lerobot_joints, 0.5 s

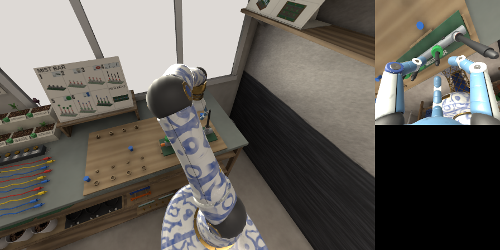R joints -29 35 -57 100 33 62 117, 509 -98 944, 0 -1 -100, -91 -42 0, 51, tips 0 -34 146, 29 17 146, -29 17 146. Torso joints 493. Base. Camera 13 125 1515, 62 -22 -75, -34 -94 0
{"j1.pos": -29.2, "j2.pos": 35.5, "j3.pos": -56.9, "j4.pos": 100.1, "j5.pos": 32.8, "j6.pos": 62.5, "j7.pos": 116.7, "grip.pos": 36, "thumb_x.pos": 0.0, "thumb_y.pos": -33.6, "thumb_z.pos": 146.2, "index_x.pos": 28.6, "index_y.pos": 16.6, "index_z.pos": 146.2, "middle_x.pos": -28.7, "middle_y.pos": 16.8, "middle_z.pos": 146.4, "t1.pos": 492.9, "forward.pos": 0.0, "left.pos": 0.0, "turn_left.pos": 0.0}

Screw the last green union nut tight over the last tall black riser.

{"j1.pos": -20.9, "j2.pos": 41.2, "j3.pos": -46.4, "j4.pos": 83.3, "j5.pos": 24.6, "j6.pos": 68.0, "j7.pos": 88.5, "grip.pos": 37, "thumb_x.pos": 0.0, "thumb_y.pos": -34.7, "thumb_z.pos": 146.2, "index_x.pos": 29.5, "index_y.pos": 17.5, "index_z.pos": 145.9, "middle_x.pos": -30.2, "middle_y.pos": 17.5, "middle_z.pos": 146.3, "t1.pos": 492.9, "forward.pos": 0.0, "left.pos": 0.0, "turn_left.pos": 0.0}
